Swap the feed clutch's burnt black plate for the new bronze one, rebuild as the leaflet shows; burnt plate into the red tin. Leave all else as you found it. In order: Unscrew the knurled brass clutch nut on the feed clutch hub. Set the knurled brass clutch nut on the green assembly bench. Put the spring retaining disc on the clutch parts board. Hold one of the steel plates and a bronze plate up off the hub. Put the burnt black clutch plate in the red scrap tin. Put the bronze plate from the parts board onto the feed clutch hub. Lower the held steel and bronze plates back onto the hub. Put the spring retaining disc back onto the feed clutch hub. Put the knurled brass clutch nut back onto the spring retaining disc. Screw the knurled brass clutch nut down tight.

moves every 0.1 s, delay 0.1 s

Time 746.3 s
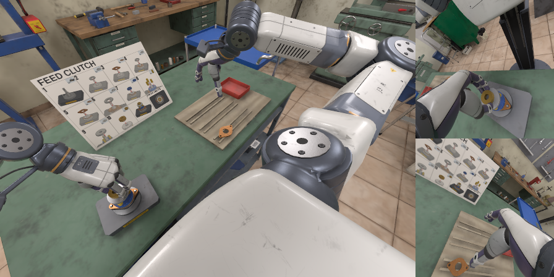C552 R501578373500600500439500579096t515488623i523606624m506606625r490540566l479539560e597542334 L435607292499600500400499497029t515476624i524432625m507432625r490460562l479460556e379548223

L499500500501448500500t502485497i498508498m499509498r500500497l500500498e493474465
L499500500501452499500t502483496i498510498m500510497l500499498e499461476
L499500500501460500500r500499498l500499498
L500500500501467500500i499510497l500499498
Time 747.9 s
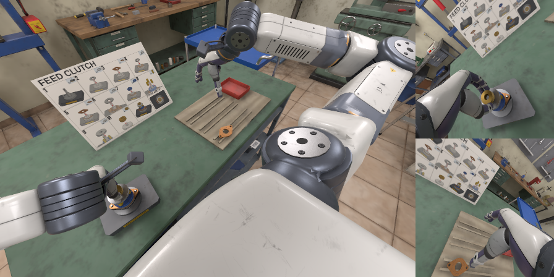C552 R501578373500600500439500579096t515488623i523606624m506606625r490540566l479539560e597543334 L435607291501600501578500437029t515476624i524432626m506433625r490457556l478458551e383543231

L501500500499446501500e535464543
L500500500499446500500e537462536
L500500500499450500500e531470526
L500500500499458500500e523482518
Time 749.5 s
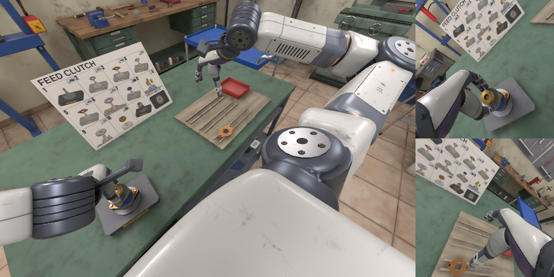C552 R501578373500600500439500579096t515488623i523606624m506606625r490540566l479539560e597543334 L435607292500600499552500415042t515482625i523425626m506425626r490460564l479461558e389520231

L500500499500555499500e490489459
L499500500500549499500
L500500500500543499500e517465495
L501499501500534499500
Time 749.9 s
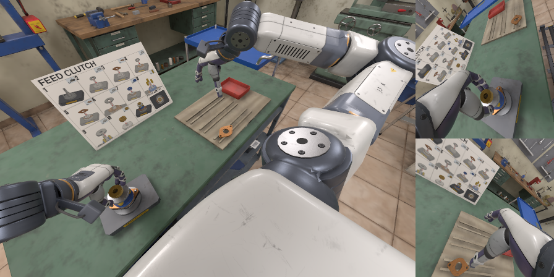C552 R501578373500600500439500579096t515488623i523606624m506606625r490540566l479539560e597543334 L435607291499600499481499402042t515482625i523425626m506425626r490460566l478461559e385515216

L500498503501521499500
L498498505502511500500e519479512
L497499503501509500500e490511495
L498500499500510499500
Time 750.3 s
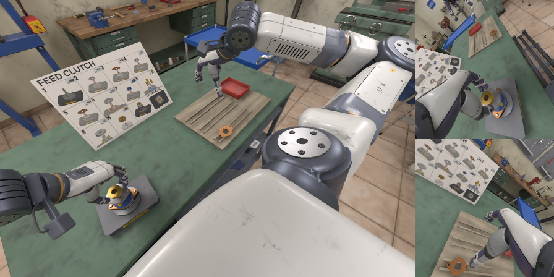C552 R501578373500600500439500579096t515488623i523606624m506606625r490540566l479539560e596543334 L435607292499600501453500411042t515482625i523425626m506425626r490460566l478461559e395500220

L499501497499511499500
L499500498499511500500
L501500500500510500500e481532488
L501500501500510500500
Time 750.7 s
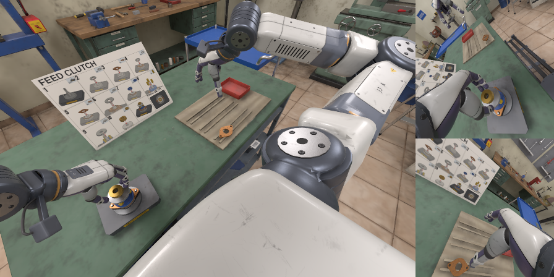C552 R502578373500600500439500579096t515488623i523606624m506606625r490540566l479539560e597543334 L435607291499600500441499419042t515482625i523425626m506425626r490460566l478461559e385513214

L500500500500510500500e487528492
L499500500500510500500
L500500500500512500500e491528497
L501500501500524500500e489548501
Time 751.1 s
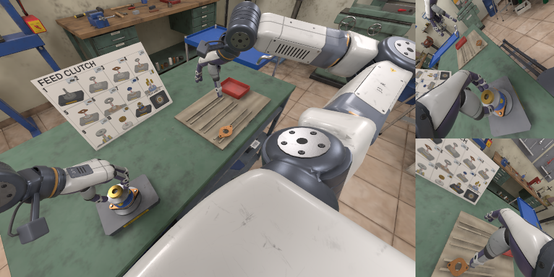C552 R501578373500600500439500579096t515488623i523606624m506606625r490540566l479539560e597543334 L435607291499600500428499430042t515482625i523425626m506425626r490460566l478461559e379527211

L500500501499539500500e491561510
L499501500499550499500
L499501500500555499500t500498500i500502500m500502500
L501500501500552499500t500495500i500506500m500506500e512515540
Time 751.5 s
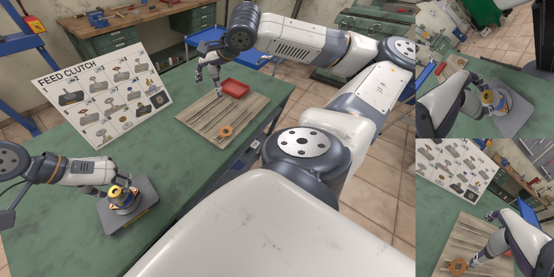C552 R501578373500600500439500579096t515488623i523606624m506606625r490540566l479539560e597543334 L435607291500600500401500487041t515481625i523425626m506425626r490460566l478461559e378548219

Re500501500 L502499501500544500500t500495500i500506500
L501500500500529501500t500495500i500506500m500506500
L500501500t500499500i500507500m500506500
Lt500500499i500502500m500506500
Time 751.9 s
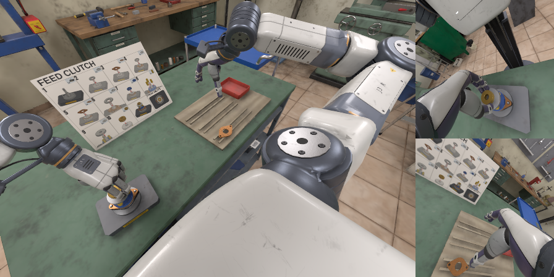C552 R501578373500600500439500579096t515488623i523606624m506606625r490540566l479539560e596543334 L435607291500600500404500529032t515478625i524431626m506431626r490460566l478461559e381549228

Lt500494499i500504499m500503499
Lt501486497i499507498m500505497r500500498l501500498
L499500500499497500500t501480496i499510497m500508496r500500497
L499500500500485500500t501484497i499508498m500507497l501500497e495495488
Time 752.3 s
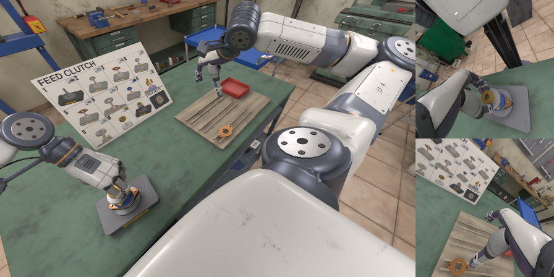C552 R501578373500600500439500579096t515488623i523606624m506606625r490540566l479539560e596543334 L435607291500600500404500529030t515477624i524432626m506432626r490460565l479461558e381550229

L499500500500471500500i499509497r500500497
L499500500500459501500t502485496r500500497l500500498
L500500500500451501500t502484496i498510497m500509497r500500497l500500498e488485461
L500500500501448500500t503483496r500500497l500500498
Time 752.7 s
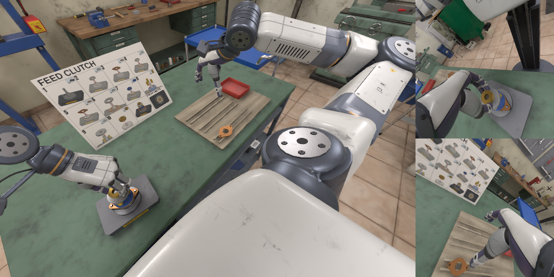C552 R501578373500600500439500579096t515488623i523606624m506606625r490540566l479539560e597543334 L435607292499600499403499477029t514476624i524432625m506432625r490460561l479460555e377546218

L500500500501449500500l500499498e496465470
L500500500501457500500r500499497l500499498e502458483
L499500500501465500500
L500500500501470500500l500499498
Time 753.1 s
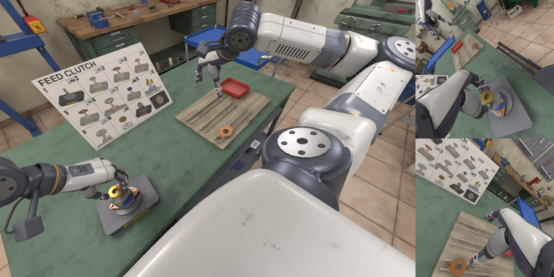C552 R501578373500600500439500579096t515488623i523606624m506606625r490540566l479539560e597543334 L435607292499600499430499429029t514476624i524432625m507432625r490459558l479459553e377535210

L500500499500471500500t503483496r499499499e505481499
L500500499500469500500e498507497
L500500499500468499500e492530495
L500500500500466500500t504483496r500498499e492540502
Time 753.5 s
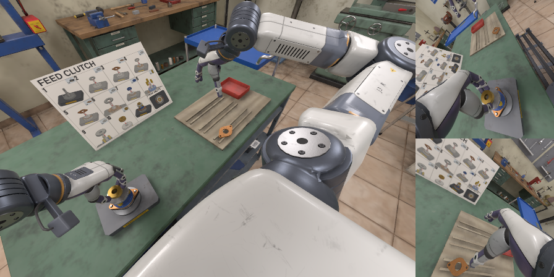C552 R501578373500600500439500579096t515488623i523606624m506606625r490540566l479539560e596543334 L435607291499600499465499406029t514476624i524432625m507432626r490458556l478459551e378528209

L500500500500459500500
L500500500501452500500
L500500500501448501500
L500500500500446501500e516507552
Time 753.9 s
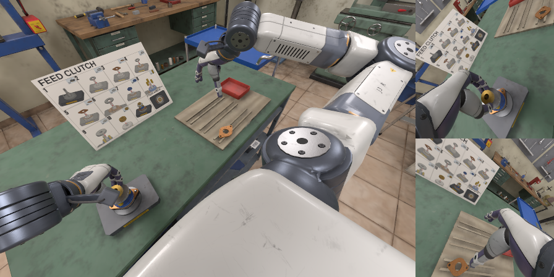C552 R501578373500600500439500579096t515488623i523606624m506606625r490540566l479539560e597543334 L435607291500600500523500403029t515476624i524432625m507432626r490457556l478459551e377541213

L500500500500445500500e523498557
L500500500500446501500
L501500500499447501500e531492552
L501500500498446501500e532479546
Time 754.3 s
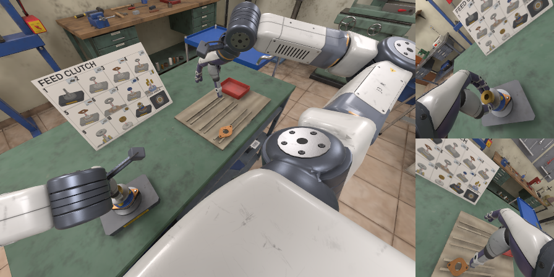C552 R501578373500600500439500579096t515488623i523606624m506606625r490540566l479539560e596543334 L435607291500600501583500445029t514476624i524432625m507432626r490457556l478459551e384542234

L500500500499445501500e536466540
L500500500499447501500e534466531
L500499500499453500500t505483496e528473522
L500499500499463500500t504486497i499507498m499507497
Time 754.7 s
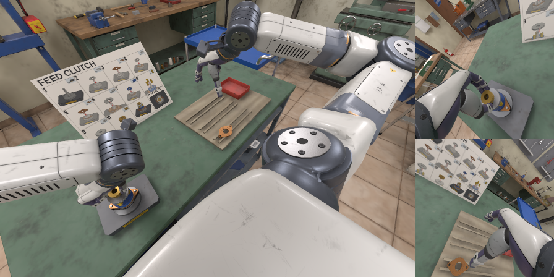C552 R501578373500600500439500579096t515488623i523606624m506606625r490540566l479539560e596543334 L435607291499600501599500516029t514476624i524433625m507432626r490457556l478459551e397531249

Lt502495499i500503499m500503499
L500500500499499500500t500501500i500499500m500499500
L500500500499518500500t500503500i500497500m501497500
L500500500499532500500t500504500i500495500m500495500e494489490
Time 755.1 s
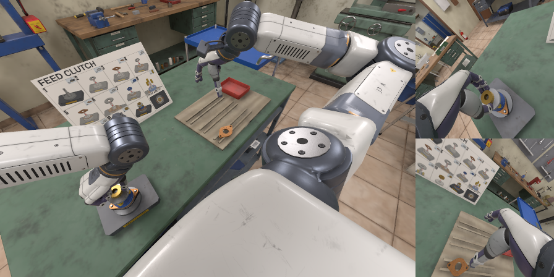C552 R501578373500600500439500579096t515488623i523606624m506606625r490540566l479539560e597543334 L435607291499600500594501534032t514478624i524431625m506431626r490457556l478459551e401529253

L500500500499544500500t500505500i500494500m500493500r500501502l501502502
L501500500499553499500t500503500m500495500r500502506l501502506e484484475
L500499499499557499500t501500500m500498500r500502504
L500499499500558500500r500503504l500501503e475489459
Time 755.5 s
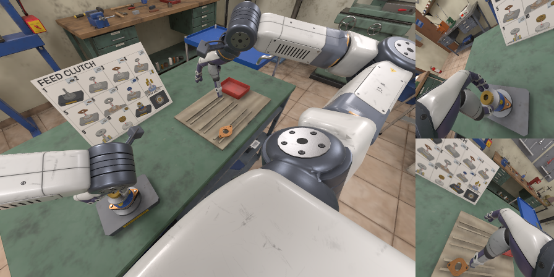C552 R501578373500600500439500579096t515488623i523606624m506606625r490540566l479539560e597543334 L435607292500600499595500470042t514482624i524425625m506424626r490459560l479461555e397524246

L500500499500557500500r500502504l500500502
L500500499500558499500l500500502e474495447
L500500499500558499500
L500500499500557499500r500499501l500500502e484493452
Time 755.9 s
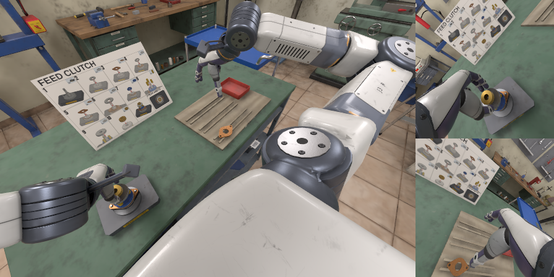C552 R501578373500600500439500579096t515488623i523606624m506606625r490540566l479539560e597543334 L435607291499600499543499410041t515481624i524425625m506425626r490461564l478461558e387521228

L500500500500551499500r500499501
L499500501500544499500r500499501e505477482
L500500500500538499500r500500501
L500499501500530499500
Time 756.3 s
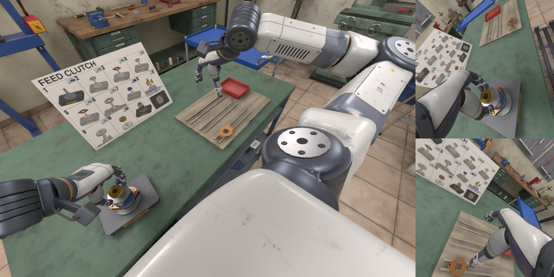C552 R501578373500600500439500579096t515488623i523606624m506606625r490540566l479539560e597543334 L435607291499600499476498403041t515481624i524425625m506425626r490460565l478461560e384515215

L499498502501519499500e521470512
L498499503501513499500e504494503
L499500501500513500500
L499501500500514500500
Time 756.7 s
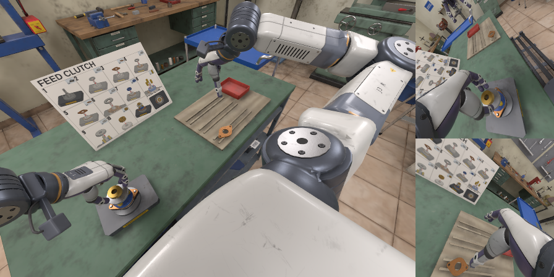C552 R501578373500600500439500579096t515488623i523606624m506606625r490540566l479539560e596543334 L435607292499600500450500413041t515481624i524425625m506425626r490460566l478461560e391504218

L499500499500514500500
L500500500500513500500e480539488
L501500500500513500500
L500500500500515500500e487538495
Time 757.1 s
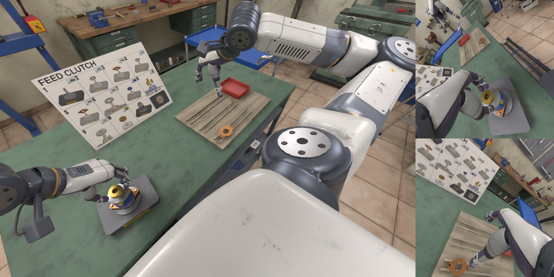C552 R501578373500600500439500579096t515488623i523606624m506606625r490540566l479539560e597543334 L435606292499600500434499425041t515481624i524425625m506425626r490460566l478461560e382519213

L500500500500528500500e486555499
L499501500499541499500e490564510
L499501500499551499500
L500500501500556500500t500498500i500503500m500503500
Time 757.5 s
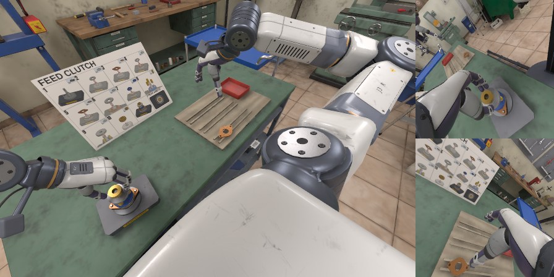C552 R501578373500600500439500579096t515488623i523606624m506606625r490540566l479539560e597543335 L435607291500600499408499460041t515481624i524425625m506425626r490460566l478461560e377540213

L502500501500551500500t500495500i500505500m500506500e512513539
L502500501500542500500i500505500
L500500500499527500500t500496500i500505500m500506500
Lt500501500i500505500m500506500
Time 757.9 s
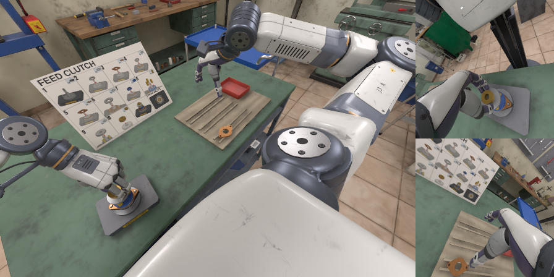C552 R501578373500600500439500579096t515488623i523606624m506606625r490540566l479539560e596543334 L435607291500600500403500524033t515478625i524430625m506430626r490460566l478461560e380549226

L500500500500503501500i500505500m500503500
L500500500t500495499i499502499m500503498
Lt501487497i499505498m500506497r500499498l501500498
L499500500500496500500t501481496i499508498m500508497r500500497
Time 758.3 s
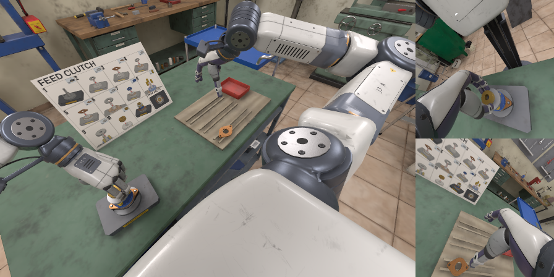C552 R501578373500600500439500579096t515488623i523606624m506606625r490540566l479539560e596543334 L435607291500600500405500530030t515478624i524432625m506432625r490460566l478461560e381549229

L499500500500484500500r500500497l501499497e494497486
L499500500500470500500i499509498m499509497r500500497
L500500500500457501500r500500497l501500498e488490466
L500500500500450500500r500500497l500500498e489482462
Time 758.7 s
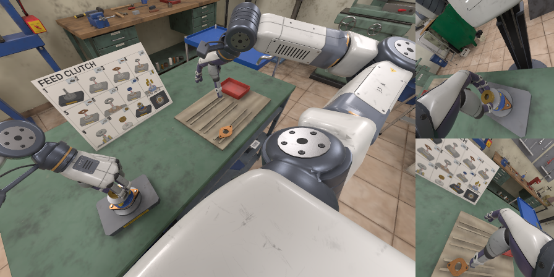C552 R501578373500600500439500579096t515488623i523606624m506606625r490540566l479539560e597543334 L435607291500600500400500502028t515476624i525432625m506432625r490460562l479460556e379549224

L499500500501447500500
L500500500501450500500m500509497r500500497l500500498e498464473
L500500500501458500500
L499500500501466500500r500499498l500499498e507458493
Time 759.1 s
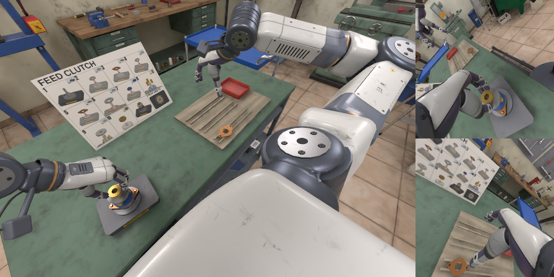C552 R501578373500600500439500579096t515488623i523606624m506606625r490540566l479539560e597543334 L435607292499600499423499437028t514476624i525433625m506432625r490460559l479460554e376538211

L499500500500470500500
L500500499500471500500e505483500
L500500499500470500500t502486497i498507498m500508497r499499499l500499498e496512496
L500500499500469500500t503488497m500507497e491533496
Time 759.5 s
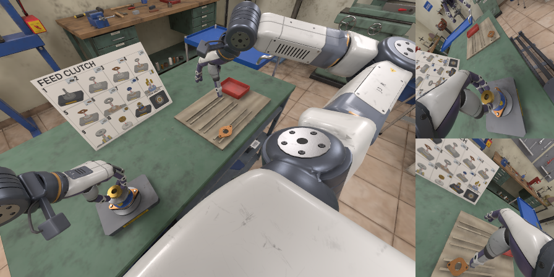C552 R501578373500600500439500579096t515488623i523606624m506606625r490540566l479539560e596543334 L435607291499600499456499410028t514476624i524433625m506432625r490459558l478459552e379525209

L500500500500467500500t504486497m500508497r500499499e491539501
L500500500500460500500t503485496i499509498m500509497r500499499
L500500500500453500500t503484496
L500500500500448501500t502484496r500499499
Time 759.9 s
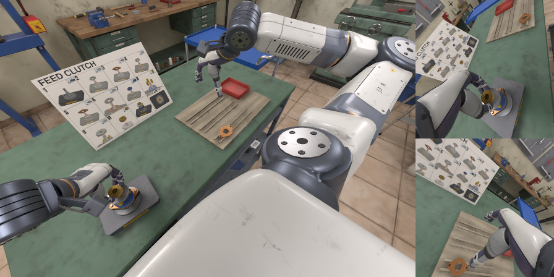C552 R501578373500600500439500579096t515488623i523606624m506606625r490540566l479539560e597543334 L435607291500600499505499400028t515476624i524432625m506432625r490458556l478458551e376538210

L500500500500446501500e515508551
L501500500500446501500e523499557
L500500500500446501500
L500500500499446501500e529498551
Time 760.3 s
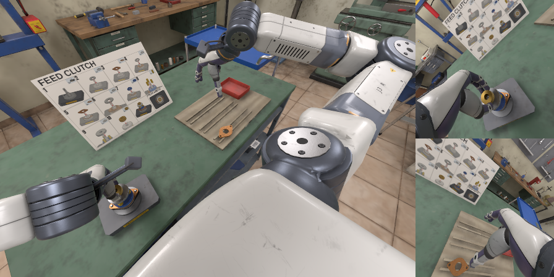C552 R501578373500600500439500579096t515488623i523606624m506606625r490540566l479539560e597543334 L435606291501600501571500430028t515476624i524433625m506432625r490457556l478458551e382541229

L501500500499445501500e533480547
L501500500499445501500e537463541
L500499500499447501500e536463532
L500499500499453500500e528475522
